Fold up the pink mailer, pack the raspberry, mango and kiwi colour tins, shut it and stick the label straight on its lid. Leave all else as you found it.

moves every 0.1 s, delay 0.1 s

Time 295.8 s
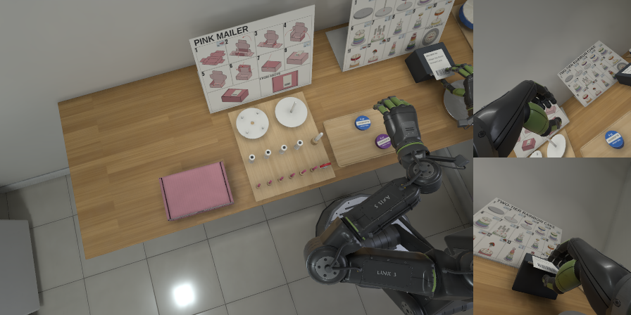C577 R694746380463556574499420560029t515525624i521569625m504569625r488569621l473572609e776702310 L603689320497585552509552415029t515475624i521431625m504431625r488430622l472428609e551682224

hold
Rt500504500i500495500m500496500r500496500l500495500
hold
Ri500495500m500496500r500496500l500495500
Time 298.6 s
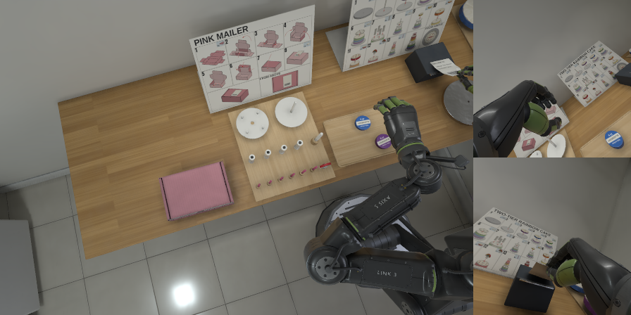C577 R697729372464556574499420560000t514542622i521550625m503553624r488550620l473549609e784695307 L603689319497585552509552415029t515475624i521431625m504431625r488430622l472428609e551682224

R505464485r500499500
R505458486
R504453487
R503449491
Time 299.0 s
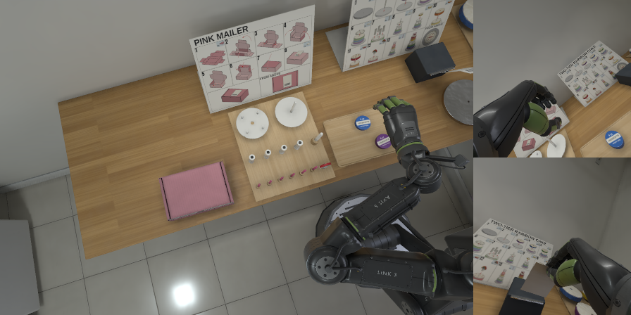C577 R699714367464556574499420560000t514542622i521550625m503553624r488549620l473549609e789689305 L603689320497585552509552415029t515475624i521431625m504431625r488430622l472428609e551682224

R501448496i498476487r500499499e508478497
R499447501e504478500
R499449504e501480501
R499467502
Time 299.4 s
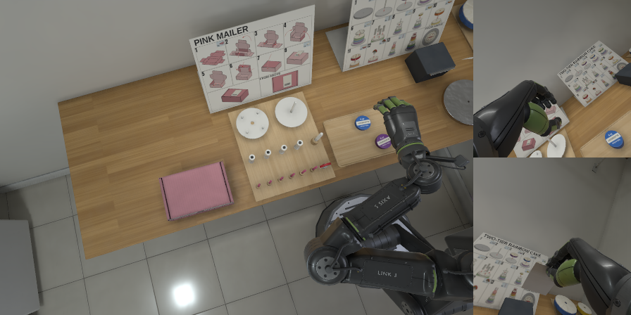C577 R699689367464556574499420560000t515542622i521550625m503553624r488548619l473549609e792678303 L603689319497585552509552415029t515475624i521431625m504431625r488430622l472428609e551682224

hold
R500499499
hold
R501499499
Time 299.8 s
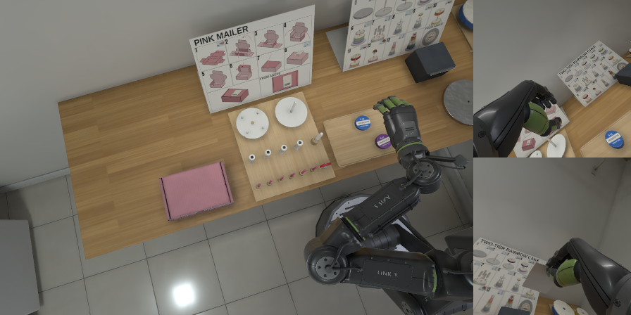C577 R699686367464556574499420560000t515542622i521550625m503553624r488548619l473549609e792677303 L603689320497585552509552415029t515475624i521431625m504431625r488430622l472428609e551682224

B500503500
B499507500
B499512500
Rt506528485m502490495 B498517500
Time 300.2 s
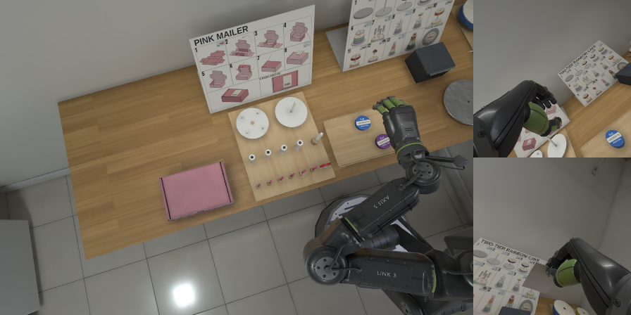C577 R698686366463556574499420560000t515542622i521550625m503553624r488548619l473549609e791677303 L602689319496586552509552415029t515475624i521431625m504431625r488430622l472428609e549682224

B498522500
B498526500
B497530500
B497535500
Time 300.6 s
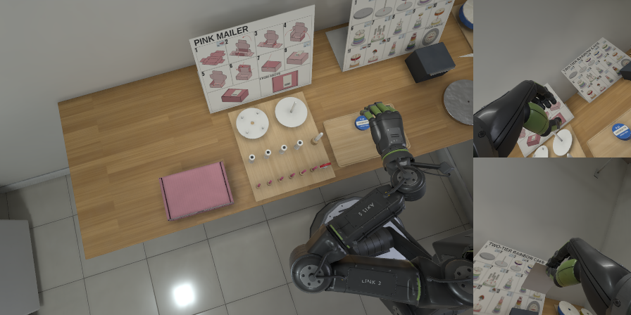C577 R686686361463556574499420560000t515542622i521550625m505553625r488548619l473549609e779677298 L590689314497585552509552415029t515475624i521431625m504431625r488430622l472428609e538682219

B496539500
B496543500
B496546500
B495550500
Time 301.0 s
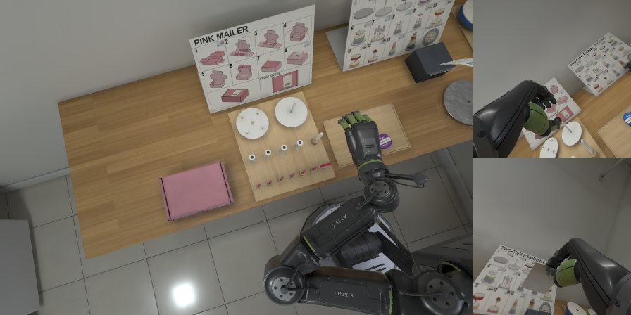C577 R672686355463556574499420560000t515542622i521550625m506553625r488548619l473549609e767677292 L576689308497585552509552415029t515475624i521431625m504431625r488430622l472428609e525682214

B495554500
Ri497475486 B495556500
B494558500
B494561500
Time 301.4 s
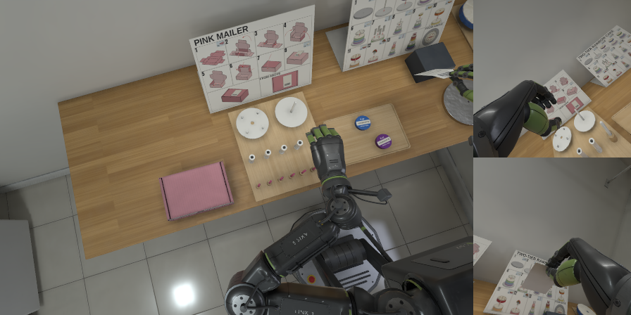C577 R646686345464556574499420560000t515542622i521550625m506553625r488548619l473549609e739677281 L550689297497585552509552415029t515475624i521431625m504431625r488430622l472428609e498682202

B494564500
B494565500
Rt506527485 B494565500
B494567500
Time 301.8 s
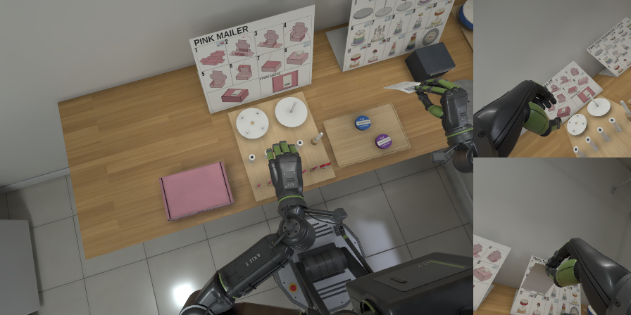C577 R623686335464556574499420560000t515542622i521550625m506553625r488548619l473549609e720677273 L527689288497585552509552415029t515475624i521431625m504431625r488430622l472428609e478682194

B494568500
R500499499 B493568500
B493568500
B494567500
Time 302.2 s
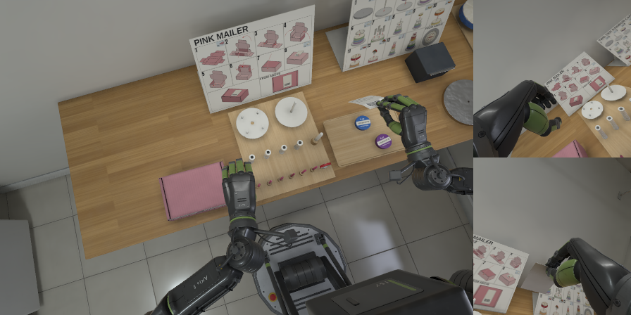C577 R592686322464556574499420560000t515542622i521550625m506553625r488548619l473549609e685677258 L496689275497585552509552415029t515475624i521431625m504431625r488430622l472428609e444682179

B494566500
Rt507527486 B494565500
B494564500
B494561500
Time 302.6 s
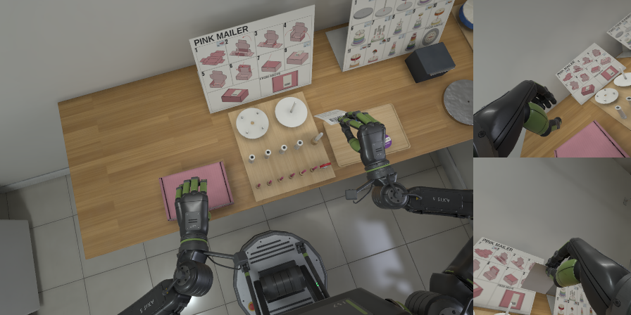C577 R565686311464556574499420560000t516542622i521550625m506553625r488548619l473549609e659677247 L469689263497585552509552415029t515475624i521431625m504431625r488430622l472428609e417682168

B494560500
B495557500
B495554500
B495551500
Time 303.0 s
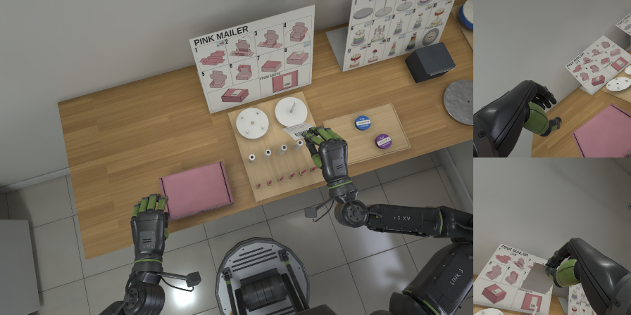C577 R541686301464556574499420560000t516542622i521550625m506553625r488548619l473549609e635677237 L445689253497585552509552415029t515475624i521431625m504431625r488430622l472428609e393682158

B496547499
B496544499
B496540500
B497536500
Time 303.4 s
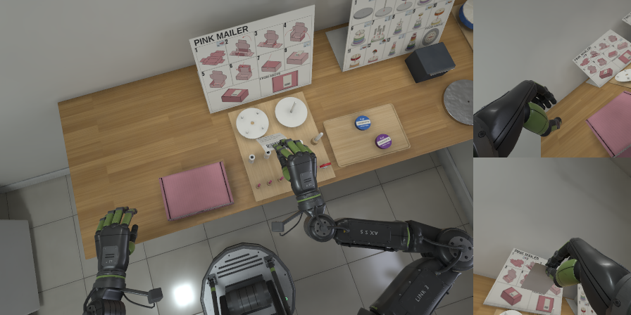C577 R525686294464556574499420560000t516542622i521550625m506553625r488548619l473549609e621677231 L429689247497585552509552415029t515475624i521431625m504431625r488430622l472428609e379682153

B497532500
B497527500
B498522500
B499518500
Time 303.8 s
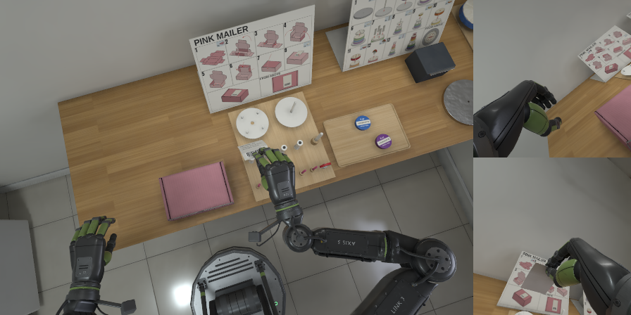C577 R512686289464556574499420560000t516542622i521550625m506553625r488548619l473549609e608677225 L417689241497585552509552415029t515475624i521431625m504431625r488430622l472428609e366682147

B499513500
B499509500
hold
Rt508527487i497475486m499489494
